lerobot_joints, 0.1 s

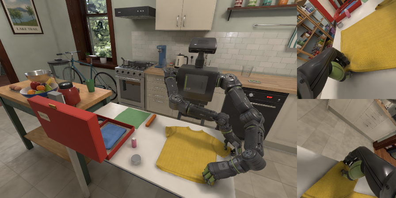R joints 69 -20 -92 63 65 -54 9, 368 289 815, -1 -8 -100, 22 97 -7, 22, tips 15 27 125, 21 61 126, 4 67 127, -12 64 122, -28 69 109. L joints 64 27 -59 44 102 -71 -71, 608 186 817, -1 -10 -99, -26 96 -10, 23, tips 15 -25 125, 21 -62 126, 4 -64 125, -13 -65 122, -28 -67 109. Torso joints 392. Base. Camera 1120 65 1469, -82 -36 -45, -41 91 1
{"right_j1.pos": 69.0, "right_j2.pos": -19.9, "right_j3.pos": -91.7, "right_j4.pos": 63.5, "right_j5.pos": 64.5, "right_j6.pos": -53.7, "right_j7.pos": 8.8, "right_grip.pos": 23, "right_thumb_x.pos": 14.9, "right_thumb_y.pos": 26.9, "right_thumb_z.pos": 124.5, "right_index_x.pos": 21.2, "right_index_y.pos": 61.4, "right_index_z.pos": 125.9, "right_middle_x.pos": 3.9, "right_middle_y.pos": 66.8, "right_middle_z.pos": 126.8, "right_ring_x.pos": -12.3, "right_ring_y.pos": 64.5, "right_ring_z.pos": 121.5, "right_little_x.pos": -27.6, "right_little_y.pos": 68.6, "right_little_z.pos": 109.5, "left_j1.pos": 64.3, "left_j2.pos": 26.9, "left_j3.pos": -58.6, "left_j4.pos": 43.6, "left_j5.pos": 101.6, "left_j6.pos": -70.6, "left_j7.pos": -71.4, "left_grip.pos": 24, "left_thumb_x.pos": 14.9, "left_thumb_y.pos": -25.1, "left_thumb_z.pos": 125.0, "left_index_x.pos": 20.8, "left_index_y.pos": -62.5, "left_index_z.pos": 125.7, "left_middle_x.pos": 4.2, "left_middle_y.pos": -64.0, "left_middle_z.pos": 125.2, "left_ring_x.pos": -12.6, "left_ring_y.pos": -64.7, "left_ring_z.pos": 121.7, "left_little_x.pos": -27.6, "left_little_y.pos": -66.5, "left_little_z.pos": 109.2, "t1.pos": 392.1, "forward.pos": 0.0, "left.pos": 0.0, "turn_left.pos": 0.0}

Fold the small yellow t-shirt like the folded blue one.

{"right_j1.pos": 69.3, "right_j2.pos": -20.2, "right_j3.pos": -92.1, "right_j4.pos": 63.1, "right_j5.pos": 65.0, "right_j6.pos": -55.4, "right_j7.pos": 8.6, "right_grip.pos": 4, "right_thumb_x.pos": 14.8, "right_thumb_y.pos": 32.0, "right_thumb_z.pos": 124.5, "right_index_x.pos": 21.2, "right_index_y.pos": 55.6, "right_index_z.pos": 125.9, "right_middle_x.pos": 4.0, "right_middle_y.pos": 64.6, "right_middle_z.pos": 125.3, "right_ring_x.pos": -12.4, "right_ring_y.pos": 59.4, "right_ring_z.pos": 121.5, "right_little_x.pos": -27.6, "right_little_y.pos": 63.6, "right_little_z.pos": 109.5, "left_j1.pos": 63.6, "left_j2.pos": 26.2, "left_j3.pos": -57.8, "left_j4.pos": 42.3, "left_j5.pos": 102.5, "left_j6.pos": -70.4, "left_j7.pos": -72.8, "left_grip.pos": 12, "left_thumb_x.pos": 14.8, "left_thumb_y.pos": -32.3, "left_thumb_z.pos": 124.0, "left_index_x.pos": 20.8, "left_index_y.pos": -56.5, "left_index_z.pos": 125.2, "left_middle_x.pos": 4.3, "left_middle_y.pos": -59.0, "left_middle_z.pos": 125.2, "left_ring_x.pos": -12.6, "left_ring_y.pos": -59.6, "left_ring_z.pos": 121.7, "left_little_x.pos": -27.6, "left_little_y.pos": -61.5, "left_little_z.pos": 109.2, "t1.pos": 391.9, "forward.pos": 0.0, "left.pos": -0.1, "turn_left.pos": 0.0}
